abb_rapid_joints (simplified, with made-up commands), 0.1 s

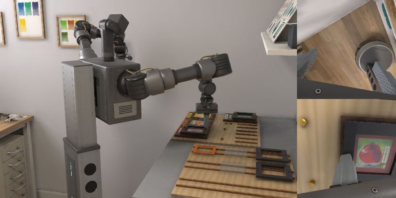R joints 104 24 -113 102 -71 9 108, 523 -189 65, 0 0 -100, -86 52 0, 0. L joints -10 125 10 116 -71 29 127, 375 515 231, 0 0 -100, 0 -100 0, 110. Torso joints 720. Base. Camera -673 -1570 650, 50 83 -23, 85 -52 -1
T_ROB_R: MoveAbsJ [103.8,24.3,-112.6,101.7,-71.0,8.9,107.6], v10, fine, tool0;
T_ROB_R: g_MoveTo 0.0;
T_ROB_L: MoveAbsJ [-10.4,125.1,9.7,116.1,-70.8,29.3,127.5], v10, fine, tool0;
T_ROB_L: g_MoveTo 110.0;
Set_torso [719.7];
Set_base [0.0,0.0,0.0];

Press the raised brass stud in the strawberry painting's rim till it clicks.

T_ROB_R: MoveAbsJ [102.1,24.0,-113.2,100.4,-70.1,8.0,106.7], v80, fine, tool0;
T_ROB_L: MoveAbsJ [-11.3,125.5,10.1,115.5,-70.5,29.5,127.4], v40, fine, tool0;
Set_torso [718.8];
